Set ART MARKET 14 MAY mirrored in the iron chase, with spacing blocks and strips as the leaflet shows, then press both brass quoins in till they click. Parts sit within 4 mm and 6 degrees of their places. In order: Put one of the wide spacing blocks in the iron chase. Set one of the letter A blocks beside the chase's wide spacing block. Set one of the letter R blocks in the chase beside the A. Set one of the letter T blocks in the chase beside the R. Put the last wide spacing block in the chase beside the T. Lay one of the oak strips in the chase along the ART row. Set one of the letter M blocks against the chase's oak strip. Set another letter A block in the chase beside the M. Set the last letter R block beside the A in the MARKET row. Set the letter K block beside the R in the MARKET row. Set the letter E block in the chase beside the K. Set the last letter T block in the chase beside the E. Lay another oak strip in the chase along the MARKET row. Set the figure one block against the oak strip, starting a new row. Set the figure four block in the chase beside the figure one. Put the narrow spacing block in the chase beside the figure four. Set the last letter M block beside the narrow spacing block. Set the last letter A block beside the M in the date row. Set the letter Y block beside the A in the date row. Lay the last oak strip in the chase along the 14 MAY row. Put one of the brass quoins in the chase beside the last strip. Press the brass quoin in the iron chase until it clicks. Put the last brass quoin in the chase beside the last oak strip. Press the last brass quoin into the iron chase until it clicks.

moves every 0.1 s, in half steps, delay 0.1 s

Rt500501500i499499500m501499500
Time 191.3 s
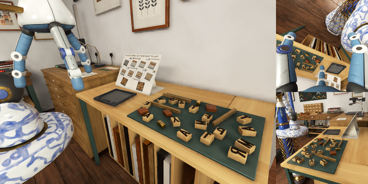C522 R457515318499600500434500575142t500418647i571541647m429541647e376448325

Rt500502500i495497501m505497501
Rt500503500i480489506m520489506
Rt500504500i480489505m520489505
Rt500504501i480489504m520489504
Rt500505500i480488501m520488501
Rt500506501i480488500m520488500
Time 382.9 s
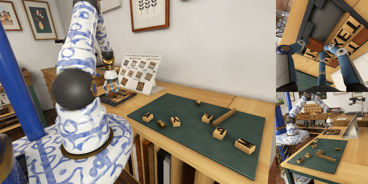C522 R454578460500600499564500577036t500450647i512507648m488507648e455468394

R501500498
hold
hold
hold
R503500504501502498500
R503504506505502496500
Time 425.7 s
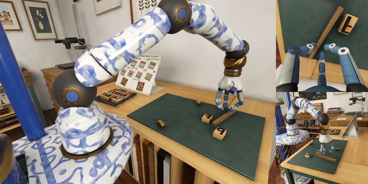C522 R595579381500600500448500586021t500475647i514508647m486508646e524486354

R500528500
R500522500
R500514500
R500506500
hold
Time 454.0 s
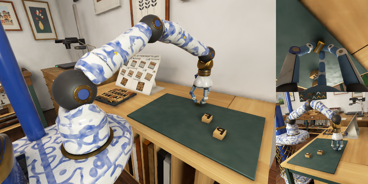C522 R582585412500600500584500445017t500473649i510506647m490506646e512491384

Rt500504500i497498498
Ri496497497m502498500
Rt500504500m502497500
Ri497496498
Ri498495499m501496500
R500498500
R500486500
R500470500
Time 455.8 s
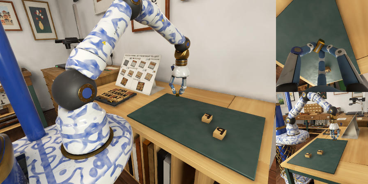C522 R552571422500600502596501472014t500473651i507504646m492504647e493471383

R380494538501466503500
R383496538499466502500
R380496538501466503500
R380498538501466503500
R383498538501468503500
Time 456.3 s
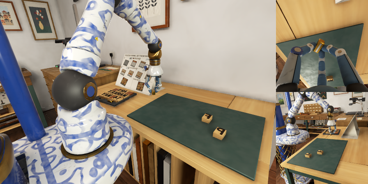C522 R518570433498600502600501505014t500473651i507504646m492504647e477461381

R380500538501468503500
R381500537502466501500
R381500537503466502500
R380502538503466502500e457500511
R380504538502466501500
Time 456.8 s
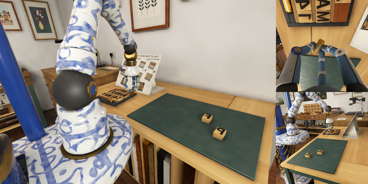C522 R485570444497600503593502537014t500473651i507504646m492504647e465458381

R381506537502468501500
R383506538503468502500
R383508538503466502500
R384510536502468501500
R397512532502472501500
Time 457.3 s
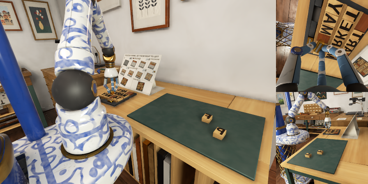C522 R452573454496600504577501564014t500473651i507504646m492504647e453461386

R415514526503476502500
R440514517503482502500
R464514512502490501500
R484508505502496501500
hold
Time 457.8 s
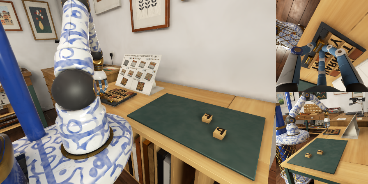C522 R434577460495600504564500576014t500473651i507504646m492504647e446466392

R501498498
hold
hold
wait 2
R503510499503496504500
R504522497505496507500
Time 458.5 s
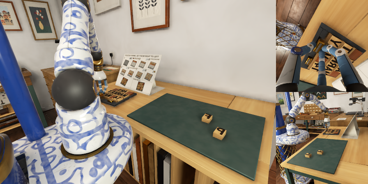C522 R434577460494600505564500577014t500473651i507504646m492504647e446466392

R503524499504498505500
R503520499
R501514498
R503506499
R503500499498500499500
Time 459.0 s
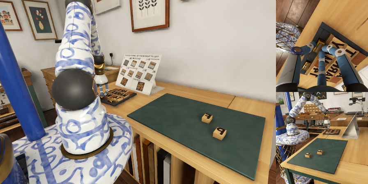C522 R435583460491599507563500578014t500473651i507504646m492504647e448467394

R503500499497500496500
R499502502491500491500
R495504504486500483500
R496504503489502487500
Ri502502501m499502500
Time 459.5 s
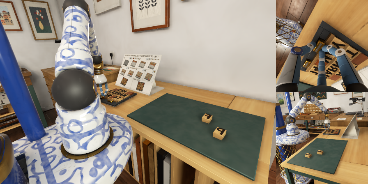C522 R435583460500600500563500578014t500472651i507504646m492504647e444470396

R501500498500500500500i503502501m498503500
Ri502502500m499503500
R500500500t500497499i503502500m498502500
Rt500497499i503501500
Rt500497499i503500500m497501500
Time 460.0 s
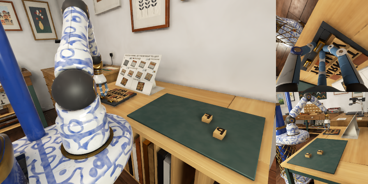C522 R434583460500600500563500578018t500471650i510506646m491506646e443471396

Rt500496499i503501500
Rt500494500i503501500m497501500
Rt500493500i503502500m497501500
Rt500492500i503504501m497502500
Ri503505502m496504501
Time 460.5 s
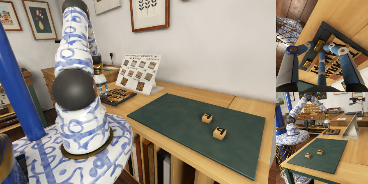C522 R435583460500600500563500578026t500464649i513506646m488506646e443471396

Ri502506502m496505502
R502500501i500506502m498505502
Rm501504501
Rt500500501i499505501m503503501
Rm504502500
Ri498504500m505502500
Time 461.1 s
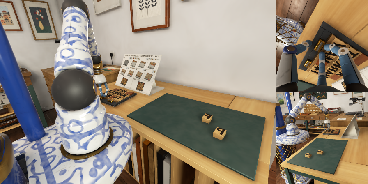C522 R434583460500600500563500578031t500460649i513508647m487508646e443471396

R499492502
R496484500500502500500m503503500
R488486489m501503500
R482496479m497500501
R485504482t500503498m496498500
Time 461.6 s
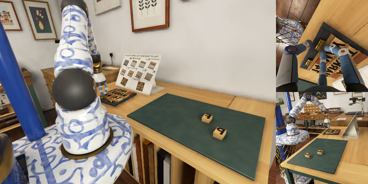C522 R433581459500600500564500577030t500460650i511511647m491510647e442469395

R494510494t500504499
R500512500t500504499
R500514500t500505498
R501522498m499500500
R501530498m499501501
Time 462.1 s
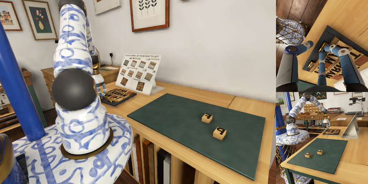C522 R431582457500600500564500577027t500465648i511510646m487507646e441469394

R499530497i500501501m500501501
R498528495497500501500m503502501
Rm505502500
hold
hold
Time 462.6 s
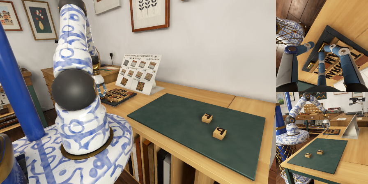C522 R432583457500600501564499577025t500467647i511509645m487506645e441469395

R497512496i500501501m501500501
R497498496i499500500m500500501
R499480497t500499500i501499500m498500500
R497460496t500497500i504501500m496501500
R493446487t500492500i515507501m485509501
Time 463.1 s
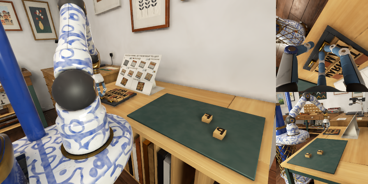C522 R431580457500600500564500577026t500467647i511510645m487507645e441468393

R488436477t500488500i521510502m481512502
R482422467t500485500i523511501m479513501
R479416460t500483499i520510500m481512500
R482436467t500482500i518509500m482511500
R487464479t500482500i517509500m483510500
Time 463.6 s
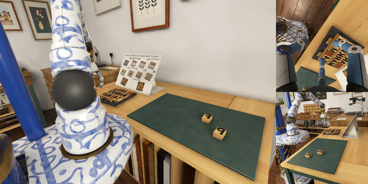C522 R427560449500600501564499577079t500446647i538523647m461522647e442458381

R493486492t500483500i517509500m483510500
Rt500483500i517509500m484509500
Rt500487500i516509500m484509500
Ri514508500m486508500
Rt500496499m491505499
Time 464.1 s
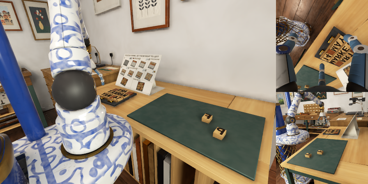C522 R426557447500600500564500577137t500420647i565537647m435537647e442456378

Rt500499500
Ri501501500
hold
hold
hold
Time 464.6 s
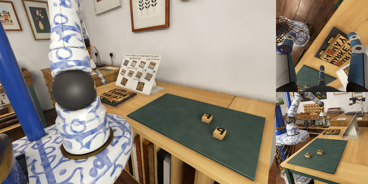C522 R426557447500600500564500577142t500418647i571541647m429541646e442456378

hold
hold
hold
hold
hold
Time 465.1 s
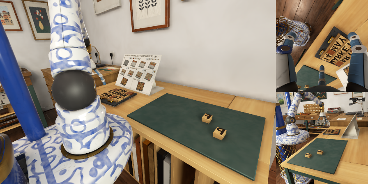C522 R426557447500600500564500577142t500418647i571541647m429541646e442456378

done
